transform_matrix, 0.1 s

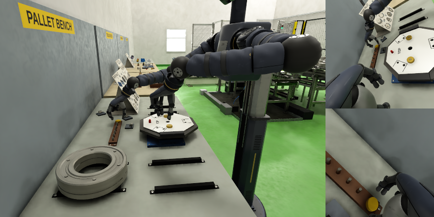R 692 -58 47, 0 0 -100, 98 21 0, 50, tips 15 14 125, 24 79 125, 6 79 125, -10 41 66, -21 39 60. L 440 310 192, 0 0 -100, -57 82 0, 40, tips 15 -19 124, 24 -74 125, 6 -74 125, -10 -40 66, -21 -39 60. Base. Camera 496 1029 463, -6 -94 -32, -100 7 0
right matrix: -0.209 0.978 -0.004 0.692 0.978 0.209 0.002 -0.058 0.003 -0.003 -1.000 0.047; gripper: 0.050; thumb: 0.015 0.014 0.125; index: 0.024 0.079 0.125; middle: 0.006 0.079 0.125; ring: -0.010 0.041 0.066; little: -0.021 0.039 0.060
left matrix: -0.819 -0.574 0.003 0.440 -0.574 0.819 0.000 0.310 -0.002 -0.002 -1.000 0.192; gripper: 0.040; thumb: 0.015 -0.019 0.124; index: 0.024 -0.074 0.125; middle: 0.006 -0.074 0.125; ring: -0.010 -0.040 0.066; little: -0.021 -0.039 0.060
base: 0.000 0.000 0.000

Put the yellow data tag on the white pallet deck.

right matrix: -0.208 0.978 -0.002 0.692 0.978 0.208 0.003 -0.058 0.003 -0.002 -1.000 0.031; gripper: 0.051
left matrix: -0.819 -0.574 0.003 0.441 -0.574 0.819 0.000 0.310 -0.002 -0.002 -1.000 0.192; thumb: 0.015 -0.020 0.124; middle: 0.007 -0.074 0.125; ring: -0.010 -0.040 0.065
